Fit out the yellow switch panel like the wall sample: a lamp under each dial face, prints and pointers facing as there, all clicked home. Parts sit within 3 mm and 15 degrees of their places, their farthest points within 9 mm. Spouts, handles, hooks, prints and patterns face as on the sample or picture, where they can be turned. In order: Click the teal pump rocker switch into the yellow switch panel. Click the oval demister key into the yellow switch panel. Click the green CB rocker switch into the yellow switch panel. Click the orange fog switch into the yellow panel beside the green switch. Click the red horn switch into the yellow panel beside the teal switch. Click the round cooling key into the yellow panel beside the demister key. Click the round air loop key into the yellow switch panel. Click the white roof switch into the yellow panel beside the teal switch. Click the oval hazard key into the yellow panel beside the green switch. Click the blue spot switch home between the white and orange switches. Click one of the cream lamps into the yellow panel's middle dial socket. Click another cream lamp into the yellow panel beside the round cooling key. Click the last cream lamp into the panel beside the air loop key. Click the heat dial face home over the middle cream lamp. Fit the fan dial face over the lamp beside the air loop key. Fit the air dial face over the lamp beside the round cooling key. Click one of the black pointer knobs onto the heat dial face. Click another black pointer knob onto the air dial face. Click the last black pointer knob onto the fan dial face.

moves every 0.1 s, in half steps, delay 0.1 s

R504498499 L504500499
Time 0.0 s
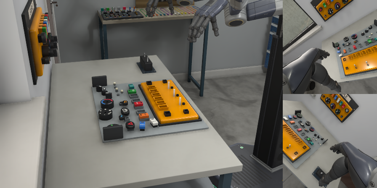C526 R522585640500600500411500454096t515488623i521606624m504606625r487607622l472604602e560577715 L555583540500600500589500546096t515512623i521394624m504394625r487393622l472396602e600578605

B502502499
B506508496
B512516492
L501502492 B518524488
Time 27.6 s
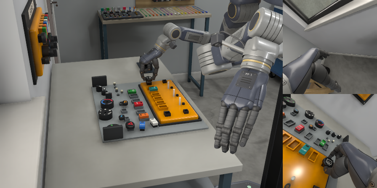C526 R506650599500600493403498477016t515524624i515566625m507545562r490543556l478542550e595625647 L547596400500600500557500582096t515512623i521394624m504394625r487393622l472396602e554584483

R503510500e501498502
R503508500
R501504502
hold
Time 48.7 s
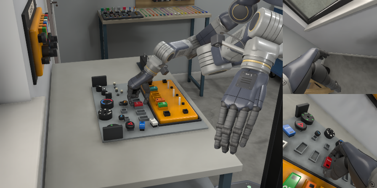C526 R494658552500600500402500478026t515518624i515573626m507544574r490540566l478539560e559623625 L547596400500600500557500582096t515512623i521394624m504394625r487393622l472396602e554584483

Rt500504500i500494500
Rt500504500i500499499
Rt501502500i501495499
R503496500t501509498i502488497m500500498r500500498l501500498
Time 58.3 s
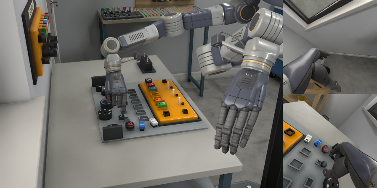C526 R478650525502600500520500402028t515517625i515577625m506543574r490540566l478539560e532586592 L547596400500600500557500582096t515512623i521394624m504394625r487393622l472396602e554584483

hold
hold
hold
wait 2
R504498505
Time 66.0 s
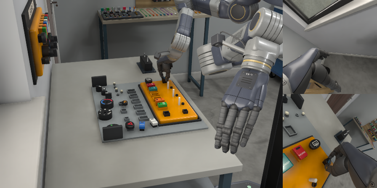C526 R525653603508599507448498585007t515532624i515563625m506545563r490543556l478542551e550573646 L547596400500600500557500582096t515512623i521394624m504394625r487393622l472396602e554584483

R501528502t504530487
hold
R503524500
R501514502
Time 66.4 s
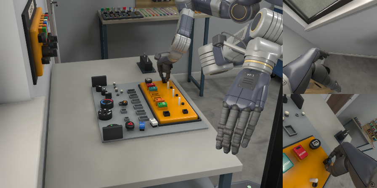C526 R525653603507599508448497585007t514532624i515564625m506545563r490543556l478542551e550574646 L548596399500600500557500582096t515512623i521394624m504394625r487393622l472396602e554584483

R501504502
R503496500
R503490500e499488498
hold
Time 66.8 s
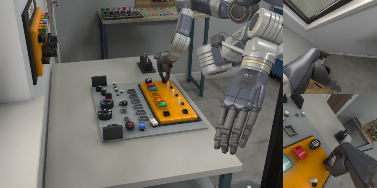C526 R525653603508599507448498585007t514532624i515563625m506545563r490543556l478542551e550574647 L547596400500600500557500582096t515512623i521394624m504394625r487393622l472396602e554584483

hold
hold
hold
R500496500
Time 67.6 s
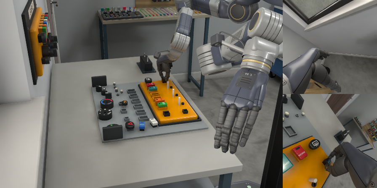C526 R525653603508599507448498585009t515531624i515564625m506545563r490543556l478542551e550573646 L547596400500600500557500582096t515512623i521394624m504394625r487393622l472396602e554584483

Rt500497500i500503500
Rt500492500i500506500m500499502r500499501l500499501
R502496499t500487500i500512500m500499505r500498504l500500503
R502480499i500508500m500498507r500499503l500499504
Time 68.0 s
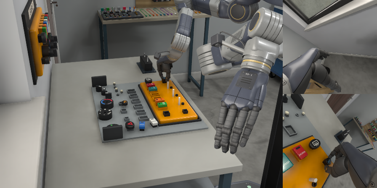C526 R525653603508599507448499585015t514527624i515568625m506545564r490542557l478542552e550573646 L547596400500600500557500582096t515512623i521394624m504394625r487393622l472396602e554584483

R493466490498492501500m500499507r500499507
R472464468497476500500m500500505l501498504
R453470445496460501500t501500500m500500503e481474477
R439482430494448502500m500500502r500500502l501499503e478478474
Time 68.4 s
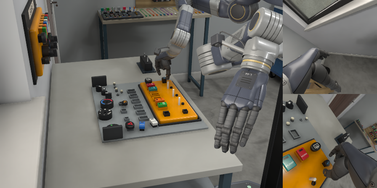C526 R522647600508599506441499581028t514517624i515576625m506543572r490540564l478540556e550570646 L547596400500600500557500582096t515512623i521394624m504394625r487393622l472396602e554584483

R434494424494444502500e478488474
R432498421494442502500e479494475
R431498422492442503500l500500501e482496476
R432498424492442503500e484500475
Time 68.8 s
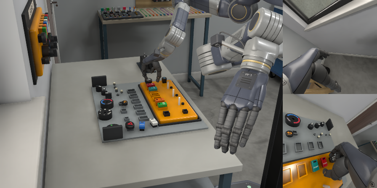C526 R507645584505600505413502550028t515517624i515576625m506543574r490540566l479539559e545566640 L547596400500600500557500582096t515512623i521394624m504394625r487393622l472396602e554584483

R432500424494440502500e484504475
R431500422495440504500e483508473
R433504425494444505500e482514471
R442518434494450505500e483526473
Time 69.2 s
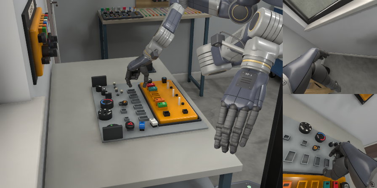C526 R491645566502600503400502506028t515517624i515576625m506543574r490540566l478539560e541566634 L547596400500600500557500582096t515512623i521394624m504394625r487393622l472396602e554584483

R453530450496460505500e483528470
R476536473497478502500
R493530490498492501500
hold
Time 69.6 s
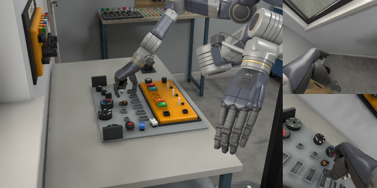C526 R480651555500600500403500477028t515517624i515576625m506543574r490540566l478539560e538571628 L547596400500600500557500582096t515512623i521394624m504394625r487393622l472396602e554584483

R503504500
hold
hold
R500510503500498500500t500505500i500496500
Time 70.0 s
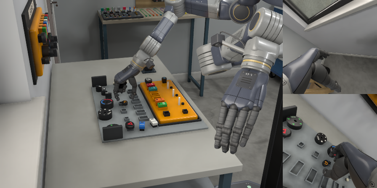C526 R480653554500600500403500476028t515517624i515576625m506543574r490540566l478539560e537573628 L547596400500600500557500582096t515512623i521394624m504394625r487393622l472396602e554584483

R498522504
R498526504i500496500
R501522502t500504500i500496500
R503512500i500496500
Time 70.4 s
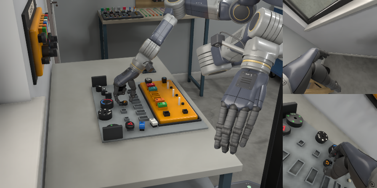C526 R479657555500600500403500476022t515521624i515573625m506543574r490540566l478539560e537576628 L547596400500600500557500582096t515512623i521394624m504394625r487393622l472396602e554584483

Rt500503500i500496500
Rt500503500i500496500
Rt500504500i500496500
Ri500496500
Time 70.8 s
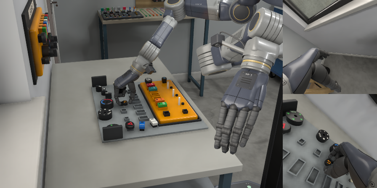C526 R480659555500600500403500476016t515525624i515568625m506543574r490540566l478539560e537577627 L547596400500600500557500582096t515512623i521394624m504394625r487393622l472396602e554584483

Rt500504500i500496500
Rt499504500i500496500
R503496500t499499500i500495500
R503484500498498501500t500504499i500495499l501500499
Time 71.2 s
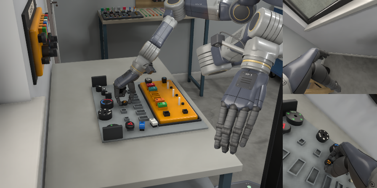C526 R480659555500600500403500476011t515528624i515564626m506543574r490540566l478539560e537577627 L547596400500600500557500582096t515512623i521394624m504394625r487393622l472396602e554584483

R507468500498494501500t501511497i501490497m500500497r500500497l501500497e501472504
R521450495500474500500t502517495i502487495e506456515 Le500500503
R533440488502452499500m500500497r500500497l501500497
R543450484500440500500t502517495i503486495m500500497r500500497l501500498
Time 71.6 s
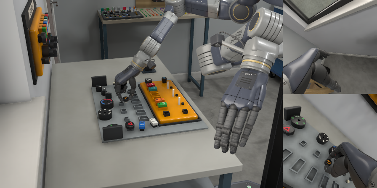C526 R481652554499600500406499467009t515529624i515562625m507543572r490540563l479539557e538571630 L547596400500600500557500582096t515512623i521394624m504394625r487393622l472396602e554584483

R549468482500432500500m500500497l500500498
R549482482500430500500m500500497r500500497l500500498
R547488483500432500500
R549494482500430500500t502516496i501485495m500500497r500501497l500501498
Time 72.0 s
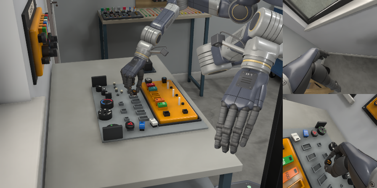C526 R491644550500600500433500426008t515530624i517562625m507544568r490540560l479539555e542567636 L547596400500600500557500582096t515512623i521394624m504394625r487393622l472396602e554584483

R550496481500428500500e504558505
R553498481500426500500m500500497r500501498l500501498e498552494
R552500479500424500500e491544481
R552500479500424500500e485536469
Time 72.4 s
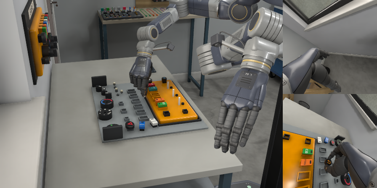C526 R502643546499600500481500402008t515530624i515562625m507544565r490541558l479540552e543577638 L547596400500600500557500582096t515512623i521394624m504394625r487393622l472396602e554584483

R552500479500424500500m500501498r500501499l500501499e480528460
R553500481500426500500e476524451
R551498482500426500500e474514444
R550500481500426500500r499501499e474506440
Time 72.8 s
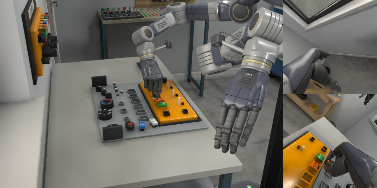C526 R513643541500600500538500407009t515530624i515563625m507544563r490542556l478541551e540584630 L547596400500600500557500582096t515512623i521394624m504394625r487393622l472396602e554584483

R552500479501426502500e474498437
R552498479501426502500e477498435
R550498481500426500500e479494431
R551500482500426500500e482494429
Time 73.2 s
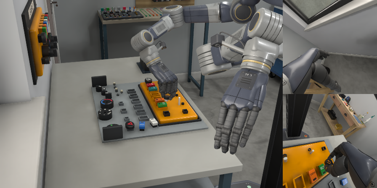C526 R524643537499600500582500443009t515530624i515563625m507545562r490542556l478542551e534584617 L547596400500600500557500582096t515512623i521394624m504394625r487393622l472396602e554584483

R551500482500428500500e487498428
R549504482500430500500e490498425
R547512483500434500500e494498428
R536518488501450502500
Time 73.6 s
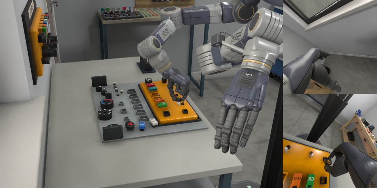C526 R535644532500600499600500496009t515530624i515563625m507545562r490542556l478542551e531583601 L547596400500600500557500582096t515512623i521394624m504394625r487393622l472396602e554584483

R522524493501472502500
R510520500500488500500
R504508502
hold
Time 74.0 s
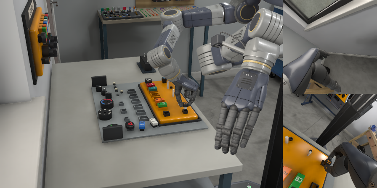C526 R540648530500600500598500522009t515530624i515563625m507545562r490542556l478542551e531584593 L547596399500600500557500582096t515512623i521394624m504394625r487393622l472396602e554584483

hold
hold
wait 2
R501498504
hold
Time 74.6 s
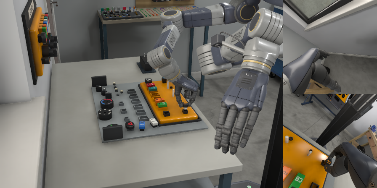C526 R540648530500600500598500522009t515530624i515563625m507545562r490542556l478542551e531584593 L547596400500600500557500582096t515512623i521394624m504394625r487393622l472396602e554584483

hold
hold
R503504500513504501500
R504508499524506502500
R504508499517504503500
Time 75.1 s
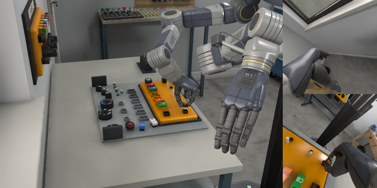C526 R540649531500600504598500520009t515530624i515563625m507545562r490542556l478542551e531584592 L547596400500600500557500582096t515512623i521394624m504394625r487393622l472396602e554584483

R503508500
R502510503
R502510503
R501508502
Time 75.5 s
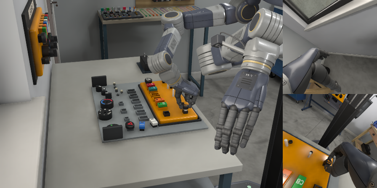C526 R541651531499599511598499519009t515530624i515562625m507545562r490542556l478542551e532585588 L547596399500600500557500582096t515512623i521394624m504394625r487393622l472396602e554584483

R501512502
hold
hold
hold
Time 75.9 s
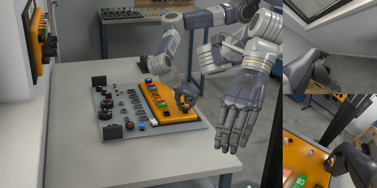C526 R541653531499599511598499518009t515530624i515563625m507545562r490542556l478542551e532586588 L547596400500600500557500582096t515512623i521394624m504394625r487393622l472396602e554584483

R502504503t502519494i503482494m500500501e499498496
R502508503t504529489i505473489e499498496
R501512502t504530487i505472487
R501518502t504531487i506471487
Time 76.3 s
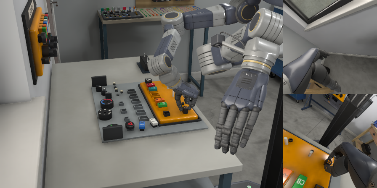C526 R541653531499599511598499519008t516530624i515562625m507545563r490542556l478542551e532585588 L547596400500600500557500582096t515512623i521394624m504394625r487393622l472396602e554584483

R502524503i505471487
R502528503
hold
hold
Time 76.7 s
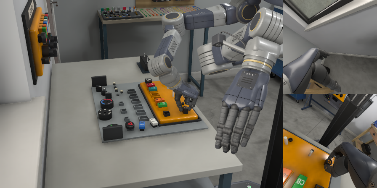C526 R541654531499599511598499519008t516530624i515562625m507545563r490542556l478542551e532586587 L547596400500600500557500582096t515512623i521394624m504394625r487393622l472396602e554584483

R500516503
R500504503
R502498503
R502492503
R501492502
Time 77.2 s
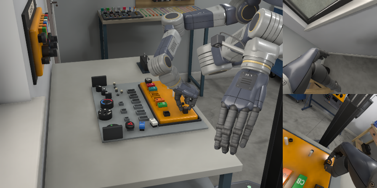C526 R541653531499599511598499519008t516530624i515562625m507545563r490542556l478542551e532586588 L547596400500600500557500582096t515512623i521394624m504394625r487393622l472396602e554584483

hold
hold
hold
R501500502t502523492i504477491
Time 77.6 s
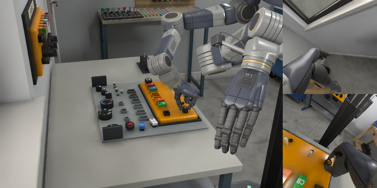C526 R541652531499599511598499519008t516530624i515562625m507545563r490542556l478542551e532586588 L547596400500600500557500582096t515512623i521394624m504394625r487393622l472396602e554584483

R501504502t500508498i501492498
Rt500499500i500501500
R502500503t500498500i500502500
Rt500497500i500503500
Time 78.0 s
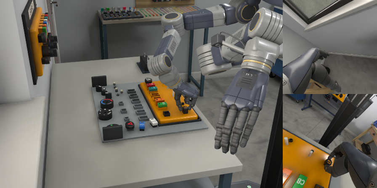C526 R540653531499599511598499519011t515529624i515564625m507545563r490542556l478542551e532586588 L547596400500600500557500582096t515512623i521394624m504394625r487393622l472396602e554584483

R501498502t500497500i500503500
R503486500t500489500i500511500m500500502r500500503l500499504e499488498
R500472500500502500500m500500506r500499503l500499503e498482504
R489458498498516501500i500508500r500498507l501498506e495480511
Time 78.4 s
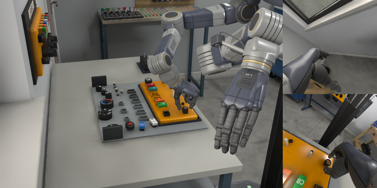C526 R540651531499599511598499518022t515521624i515572625m507545565r490542558l478541553e532585588 L547596400500600500557500582096t515512623i521394624m504394625r487393622l472396602e554584483

R476450491497534502500i500503500m499500506r500499504l501499503e495480521
R461466484495552504500m499499505r500500504l500500503e496486525
R450484479494564505500m500499504r500500502l500500502
R447494479494568505500r500500502
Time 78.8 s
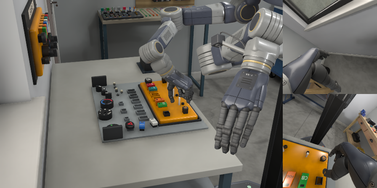C526 R534643527499600509599502488029t515516624i515577625m506544572r490541563l478540557e531581592 L547596400500600500557500582096t515512623i521394624m504394625r487393622l472396602e554584483

R449498478494568505500m500500501r500500502l501500501
R449500478494568505500l501500501e502504533
R449500478494568505500e501502529
R447502479495568504500r500499501e503504528
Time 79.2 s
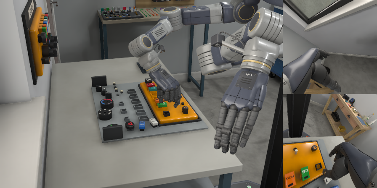C526 R521642522500600505579503439029t515516624i515577625m506543574r490541565l479539559e531582600 L547596400500600500557500582096t515512623i521394624m504394625r487393622l472396602e554584483

R449508478494566502500e504506526
R456526480494558502500
R467542485496546501500
R482544493497526500500
